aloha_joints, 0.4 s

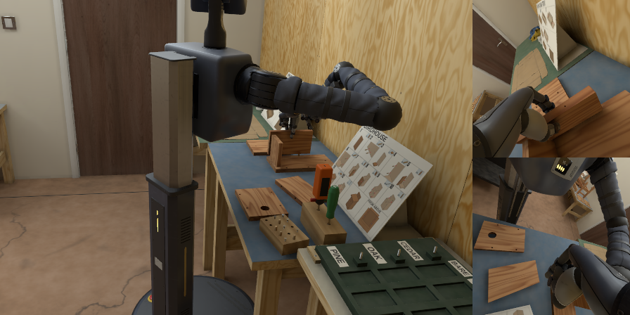R joints 79 59 -72 120 115 -82 -59, 374 -176 265, 8 -7 -99, -48 87 -10, 0, tips 21 44 80, 18 47 124, 6 44 74, -10 40 66, -23 38 59. L joints 72 11 -89 83 45 -110 129, 559 64 125, 1 -1 -100, -49 -87 0, 14, tips 15 -30 125, 23 -59 125, 7 -60 125, -10 -43 56, -22 -42 51. Torso joints 746. Base. Camera -800 -1018 723, 64 67 -39, 74 -67 6
[1.265, 0.197, -1.549, 1.453, 0.785, -1.924, 2.251, 0.15, 0.015, -0.030, 0.125, 0.023, -0.059, 0.125, 0.007, -0.060, 0.125, -0.010, -0.043, 0.056, -0.022, -0.042, 0.051, 1.380, 1.038, -1.264, 2.101, 2.004, -1.430, -1.034, 0.00, 0.021, 0.044, 0.080, 0.018, 0.047, 0.124, 0.006, 0.044, 0.074, -0.010, 0.040, 0.066, -0.023, 0.038, 0.059, 0.746, 0.000, 0.000, 0.000]

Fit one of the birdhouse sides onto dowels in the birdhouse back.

[1.349, 0.189, -1.622, 1.457, 0.889, -1.896, 2.291, 0.30, 0.015, -0.023, 0.125, 0.023, -0.069, 0.125, 0.006, -0.069, 0.125, -0.010, -0.042, 0.058, -0.022, -0.042, 0.053, 1.341, 0.913, -1.318, 2.141, 1.705, -1.163, -0.702, 0.00, 0.022, 0.044, 0.081, 0.018, 0.047, 0.125, 0.006, 0.044, 0.074, -0.010, 0.040, 0.066, -0.023, 0.038, 0.059, 0.746, 0.000, 0.000, 0.000]
